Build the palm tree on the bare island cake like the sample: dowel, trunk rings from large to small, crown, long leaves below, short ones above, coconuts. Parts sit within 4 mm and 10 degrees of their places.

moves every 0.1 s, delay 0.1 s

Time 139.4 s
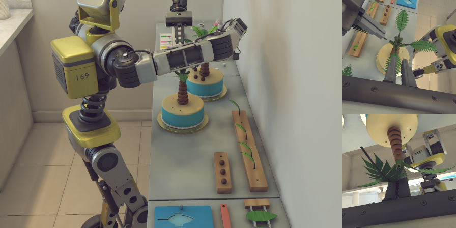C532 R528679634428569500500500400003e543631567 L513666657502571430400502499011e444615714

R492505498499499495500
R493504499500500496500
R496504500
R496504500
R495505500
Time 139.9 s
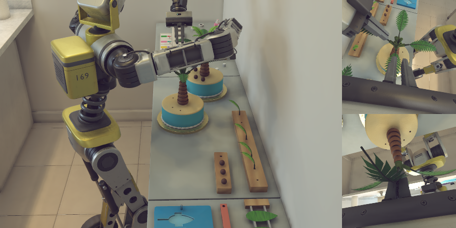C532 R526681634432573499500499400003e543630566 L513666657502571430400502499011e444615714

R494505500
R494505500
R494506500
R495505500
R497503500
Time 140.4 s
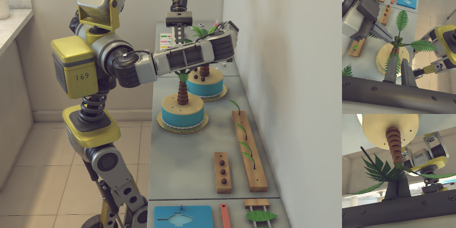C532 R522684634431573499501499400003e543631565 L513666657502571430400502499011e444615714

hold
hold
R500500500499500500507 L509500505
R501498500 L519500511
R507491500 L530500517
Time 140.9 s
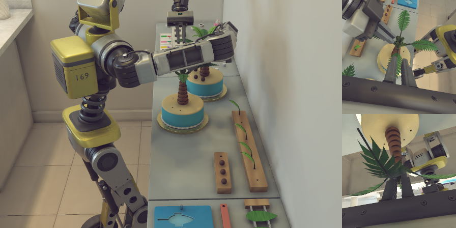C532 R522685634431573499500499400010e543631566 L517666659502571430400502499011e447616713

R514483501 L536500520
R520474501 L531500517
R524471498501497500504 L522501511
R526481480501483496500 L511500506
R528495461501469492500e497490502
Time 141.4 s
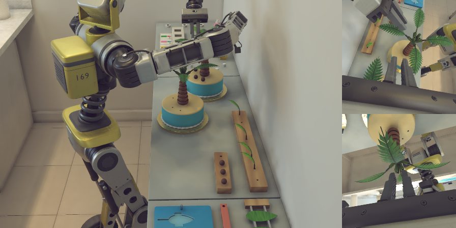C532 R531673633432573496505500400014e542628567 L531666666501571430400502500011e458619708

R529501452503461491500e498488494 L500500500
R530501450504459491495e498483488
R531502450505459492500e496477481
R532502451506459492506e496477473
R531501453508459494500e498485464
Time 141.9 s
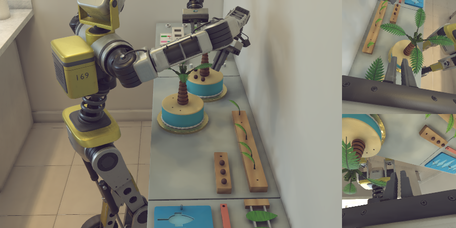C532 R547674607461584462569500428008e541620563 L531666667502571430400502500011e458619708

R531501455508459495500e499493457
R530504457509459496500e498498453
R529507460510459498500
R527513464510459500500
R524520468509459501500
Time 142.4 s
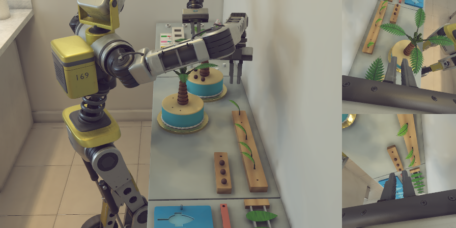C532 R563676583499593463600500496014e539617539 L531666667502571430400502499011e458619708

R520528473509459502500
R517535476509459504500
R515541479508459505500e489524465
R513544481507459506500e489523471
R512544481506459507500e490521477
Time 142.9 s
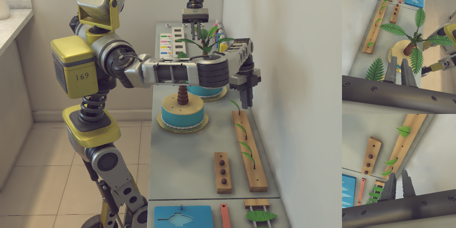C532 R573697569513598487570500571014e532631513 L531666666502571430400502499011e458619708

R512544480505459508500e492518483
R511543481504460509500
R509540482503463509500
R507532485501471507500
R505521489500480504500
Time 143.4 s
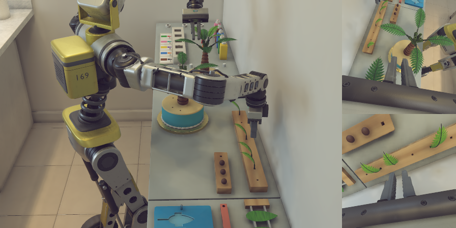C532 R578718559502600500510500600014e531639509 L531666666502571430400502499011e458619708

R502510495500489502500
hold
hold
hold
R502511500500500500500
R503522501
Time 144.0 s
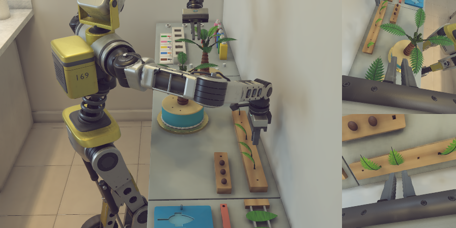C532 R579721557500600500500500600014e532640510 L531666667502571430400502499011e458619708

R503527501
R503525501
R501521500
R500518500
R499515500
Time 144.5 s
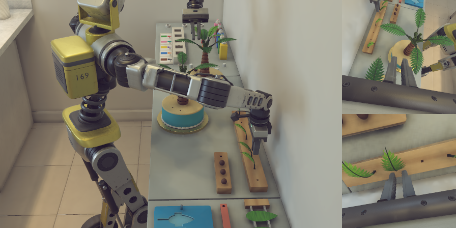C532 R580733558500600500500500600014e534644514 L531666667502571430400502499011e458619708

R499512500
R499506500
hold
hold
hold
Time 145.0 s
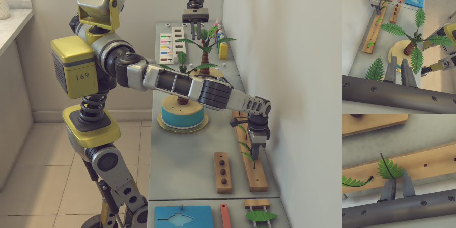C532 R580738558500600500500500600014e535646515 L531666667502571430400502499011e458619708

R501500500500500500492
hold
R500500500
hold
R499495500
R499486500
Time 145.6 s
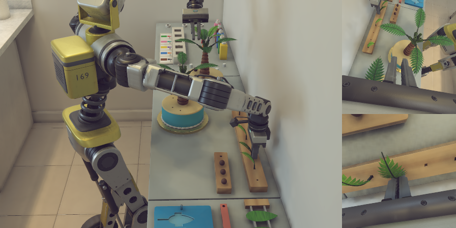C532 R580738558500600500500500600003e535646515 L531666667502571430400502499011e458619708

R499480500
R499479500
R500485500
R500493500
hold
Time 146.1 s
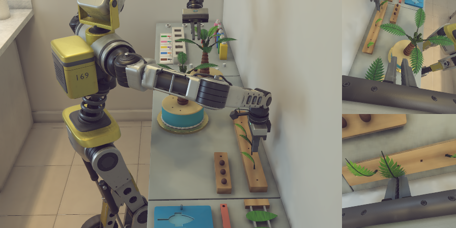C532 R580729558500600500500500600003e533643512 L531666666502571430400502499011e458619708

R500500500
hold
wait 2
R497490505500506499500
R492479511500513498500
R487465517500520497500
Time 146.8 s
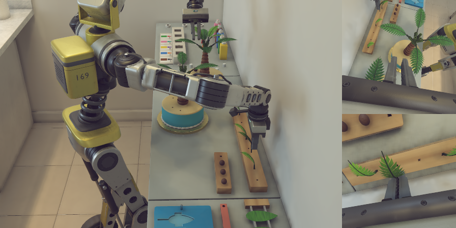C532 R579726559501600500506500600003e533643511 L531666666502571430400502499011e458619708

R484456521499526497500
R483450525499530497500
R482449526498532496500
R481448526498532496500e504478511
R480448525497532497500e506475517
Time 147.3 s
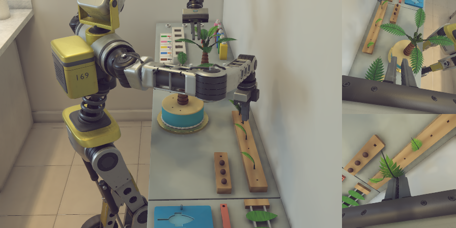C532 R569699573508600495559500581003e532633512 L531666667502571430400502499011e458619708

R479450526497533498500e507474522
R477453529497534498500
R473460534496535498500
R469469540496535498500
R465481544496535499500e506474549
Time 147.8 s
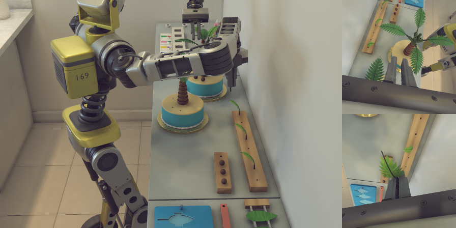C532 R557677588506599485593500536003e536622524 L531666666502571430400502499011e458619708

R463490546496534499500
R461497548495533500500
R461500549496532501500
R461500549496532501500
R461500548497532501500
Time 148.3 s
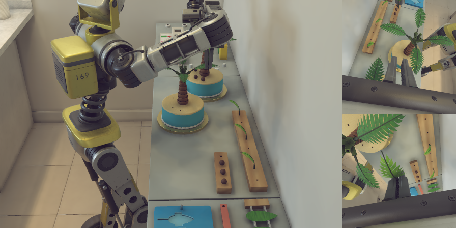C532 R535673616492597475595500470003e538611558 L531666667502571430400502499011e458619708

R462500547497531501500e488495547
R465500544497529502500e487497543
R473500535498522502500e489500532
R482501523499515501500
R492501511500508501500
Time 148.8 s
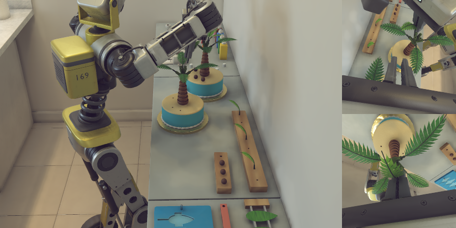C532 R519673637479595477573499431003e532610578 L531666667502571430400502499011e458620708

hold
R500500500
hold
hold
R502504497500500499500
R503508495
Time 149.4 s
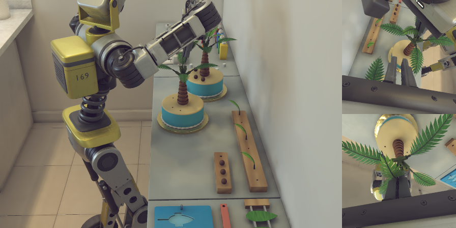C532 R518673638478595478571500430003e532611579 L531666667502571430400502499011e458620708

R501508496501499499500
R499506498
R499505498500500500500
R499505498
R498507498
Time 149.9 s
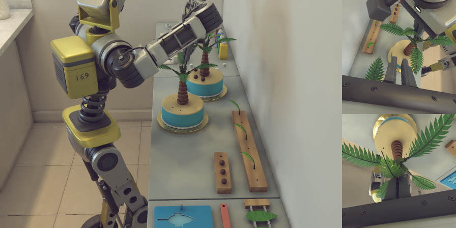C532 R519677636479595478571500430003e533612577 L531666667502571430400502499011e458620708

R498508498
R498508498
R498507498
hold
hold
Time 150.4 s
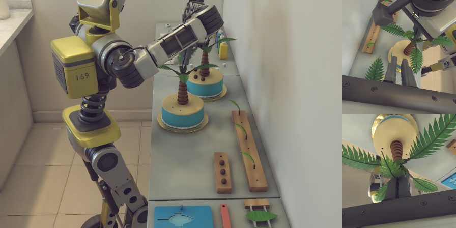C532 R518680635479595478571500430003e534613577 L531666667502571430400502499011e458620708

R500500500
hold
hold
R500500500500500500505
hold
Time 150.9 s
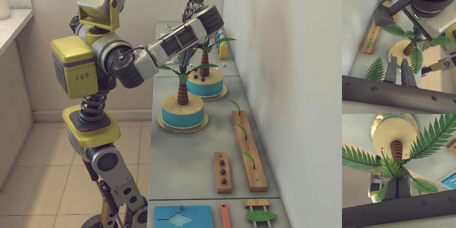C532 R518680635479595478571500430003e534613577 L531666667502571430400502499011e458620708

R500498500
R502489501
R504478503
R505467506
R508463504500497500508
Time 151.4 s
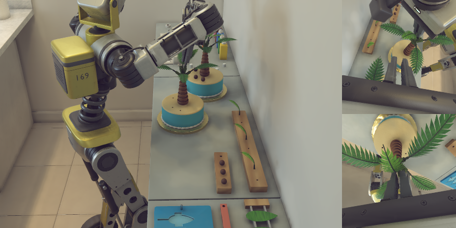C532 R518676636479595478571500430006e533611576 L531666667502571430400502499011e458620708

R523475488502485499500
R540492470503473498500
R548500460504466498500e512501463
R550501459504463498500
R549500460504462498500
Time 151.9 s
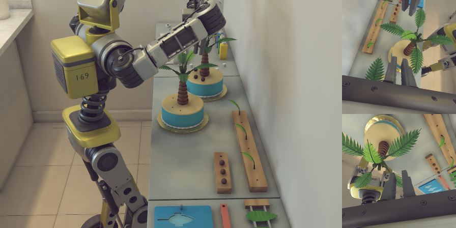C532 R536665624491597477593500464014e536609562 L531666666502571430400502499011e458619708

R549502460505462499500
R548507461505461500500
R545515464505460501500
R538530471505459502500e504522464
R531544476504459502500e503525468
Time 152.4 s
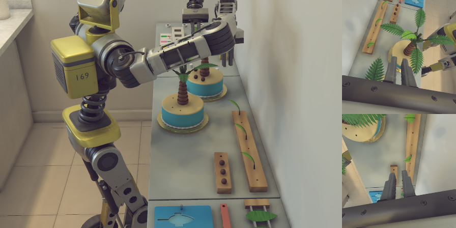C532 R561670603505599486594500535014e540619539 L531666666502571430400502499011e458620708

R524552481504460503500e504529476
R519556485503461503500e503529480
R517557486503462503500e502527485
R517557486502463504500
R517555486502464504500
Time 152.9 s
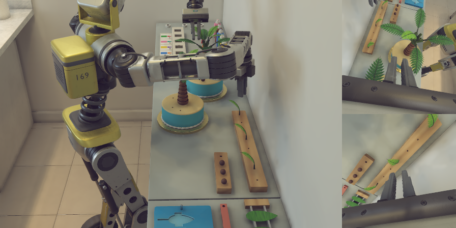C532 R573699593506600497547500588014e541634530 L531666667502571430400502499011e458619708

R515551486501466504500
R512539489501474503500
R508526493501482502500
R504513497500491501500
hold
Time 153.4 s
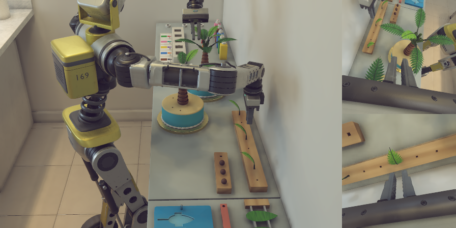C532 R579721587500600500501500600014e542643530 L531666667502571430400502499011e458619708

hold
hold
R501510500
R502521501
R502526501
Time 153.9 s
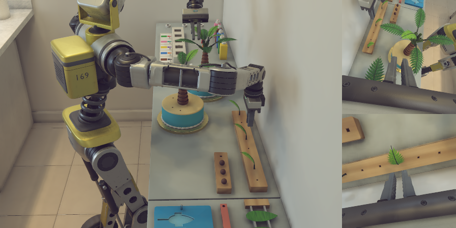C532 R579724587500600500500500600014e542645531 L531666667502571430400502499011e458619708

R502525500
R500522500
R500518500
R499514500
R499511500
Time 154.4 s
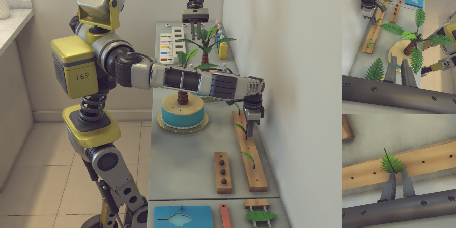C532 R580735587500600500500500600014e543650534 L531666667502571430400502499011e458619708

R499506500
hold
hold
R500500500500499500492
hold
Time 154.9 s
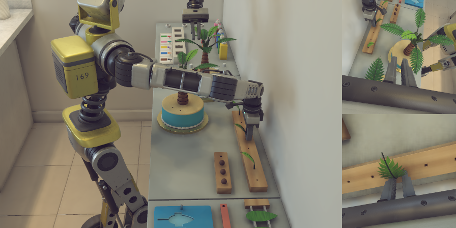C532 R580738587500600500500500600014e543651534 L531666667502571430400502499011e458619708

R500500500500500500500
hold
R500499500
R499491500
R499483500e500489496
R499479500e500487496
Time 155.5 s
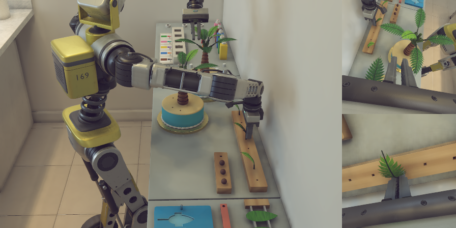C532 R579734587500600500500500600003e543649533 L531666667502571430400502499011e458620708

R499481500
R500488500
R500496500
hold
hold
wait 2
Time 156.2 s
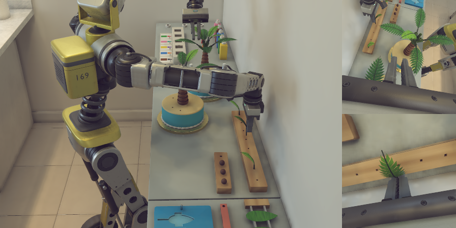C532 R579729588500600500500500600003e543646532 L531666667502571430400502499011e458619708

R496490503500502499500
R491478507500505498500
R486463511500508497500
R481454514500510496500
R479448516499511496500
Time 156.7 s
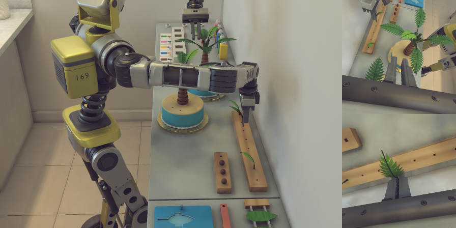C532 R573715592505600500511500599003e542640529 L531666667502571430400502499011e458619708

R478446516499511496500
R477445516499512496500e497472504
R476446516499512496500
R475448518498512495500
R472452520498512495500
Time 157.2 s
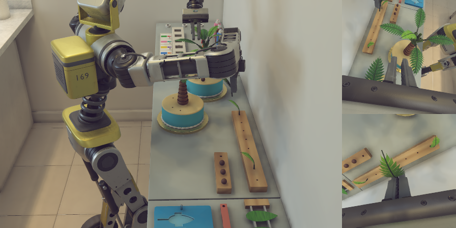C532 R561686601513599496532500595003e540626533 L531666666502571430400502500011e458620708

R466461524498513496500
R459472529498513496500e497474535
R454485533498513496500e496477543
R451495534498512496500e494481548
R450500534498512496500
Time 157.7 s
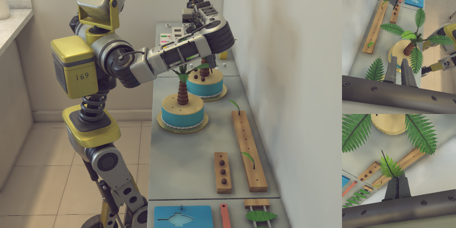C532 R539673617519597488553500585003e539613553 L531666667502571430400502499011e458619708

R450500534498512496500
R452500533497512497500
R455500531497511497500
R465500524498508498500
R477500515499505499500
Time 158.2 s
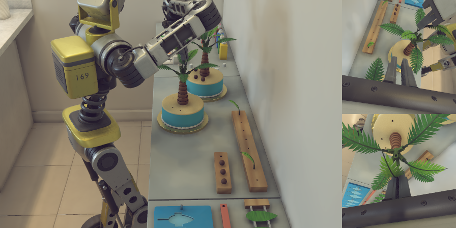C532 R515672634522595478569501573003e530608580 L531666667502571430400502500011e458619708

R489500507
R497500502501501500500
hold
R501500500
hold
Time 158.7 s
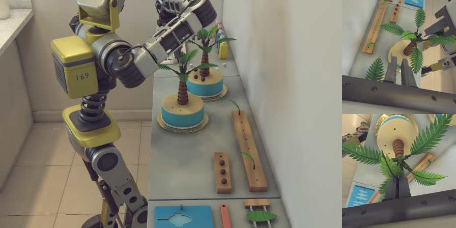C532 R512672636522595478571500571003e529608583 L531666666502571430400502499011e458619708

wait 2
R502505501
R504509502
R504509502
R503507500501499500500
R502505499
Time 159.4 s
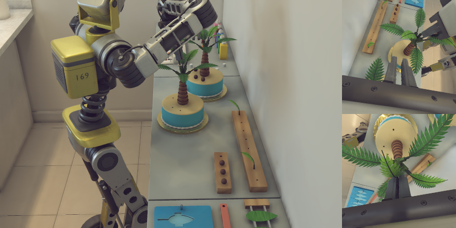C532 R513676637522595478570500571003e530610583 L531666667502571430400502499011e458619708

R502505498500500500500
R502507498e500499499
R502508498
R502507498
R502507498
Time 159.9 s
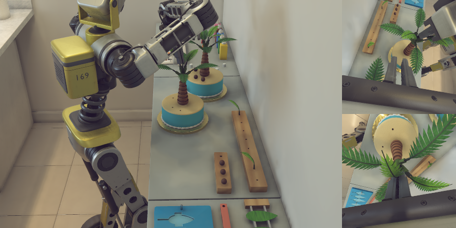C532 R514679636522595478570500571003e530610583 L531666667502571430400502499011e458619708

hold
hold
hold
hold
R500500500500500500505
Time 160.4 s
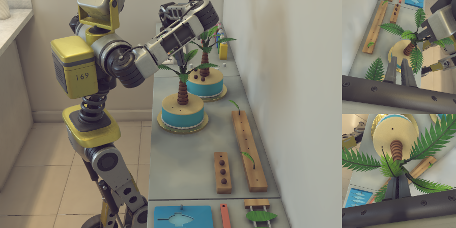C532 R515681635522595479570500571003e531611583 L531666667502571430400502499011e458619708

hold
R499494501
R498484502
R496473504
R494463506
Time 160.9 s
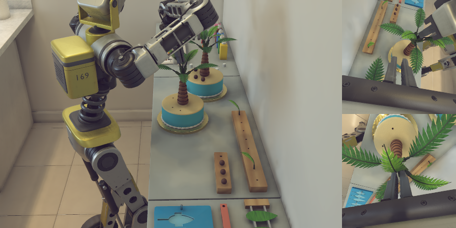C532 R514676636522595479570500571006e530610582 L531666667502571430400502499011e458619708

R507468504501498501508
R533484501502493502500
R555497497502490503500
R562502496502488504500
R561501496503488504500
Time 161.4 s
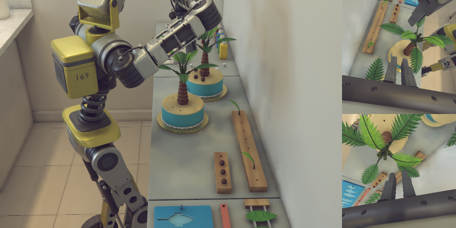C532 R529666636521596483562500578014e532608576 L531666666502571430400502499011e458619708

R560501497503488504500e512512481
R561503496503488504500
R561506496502487504500
R555516497502486504500
R548530498502485504500
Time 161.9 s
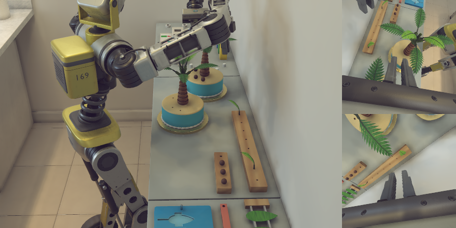C532 R565669633514599493540500592014e540619567 L531666666502571430400502499011e458619708

R536545499502485505500
R522555499502486505500
R512560500502487504500
R508561500501487504500
R506560500501488504500
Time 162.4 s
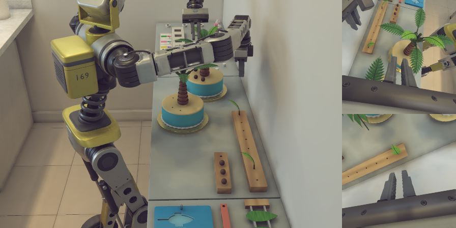C532 R576695632507600499518500598014e543632567 L531666666502571430400502499011e458619708

R505558501501489504500
R504549500500491504500
R503535500500493503500
R502520500500496501500
hold
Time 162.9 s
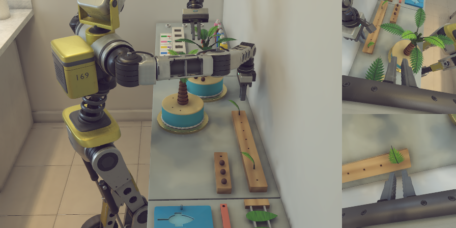C532 R579720632500600500501500600014e543648572 L531666667502571430400502499011e458619708

R500501500
hold
hold
R501510501
R502521501501499500500
R502527500
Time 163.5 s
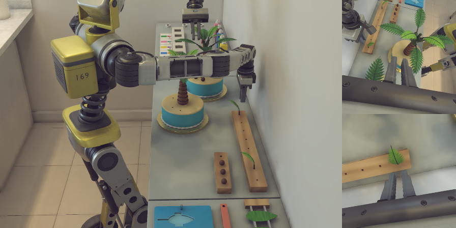C532 R579722632500600500500500600014e543650573 L531666666502571430400502499011e458619708

R502526500
R501522501
R500518501
R499514500
R499511499
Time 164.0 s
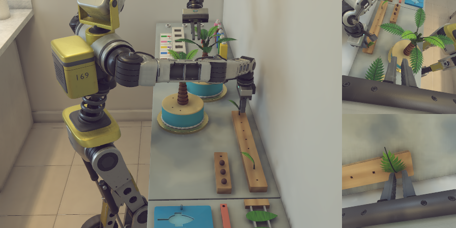C532 R580736633500600500499500600014e540659576 L531666667502571430400502499011e458619708

R499507500
hold
hold
R500499500500500500492
hold
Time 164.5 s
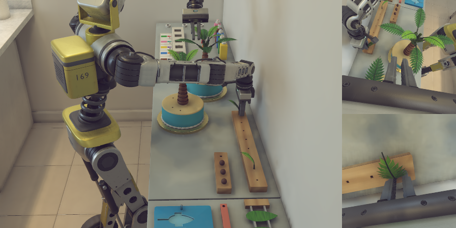C532 R579738633500600500499500600014e540660577 L531666667502571430400502499011e458619708

hold
hold
R500499500
R500491500
R500483500
R499479500
